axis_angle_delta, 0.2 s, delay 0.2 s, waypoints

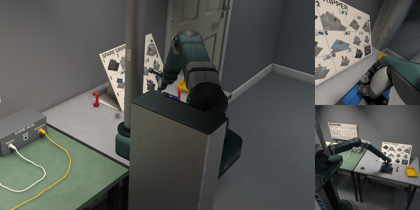R 591 529 103, -11 32 -94, 95 31 -1, 18, tips 16 25 124, 15 71 125, 6 44 66. Base. Camera -866 -461 1017, 72 49 -49, 59 -81 6

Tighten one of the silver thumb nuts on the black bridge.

position: 0.1 0.1 0.0; rotation: -0.55 -0.26 0.79 7.3; gripper: 2.1; thumb: -0.1 -0.2 0.1; index: 0.0 0.0 0.0; middle: 0.0 0.0 0.8
base: 0.0 0.0 0.0
